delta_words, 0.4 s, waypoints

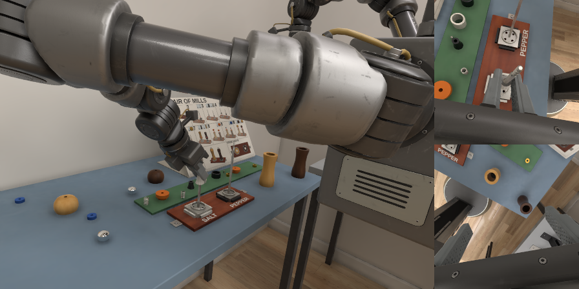R 255 8 925, 0 100 0, -2 0 100, 110. L -21 272 645, 44 76 47, 73 0 -68, 15. Camera 392, 2 28 96, 100 -9 0

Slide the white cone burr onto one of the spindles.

R right 1 down 1 tipaway 0 L left 1 down 60 near 1 tipaway 0 close 6
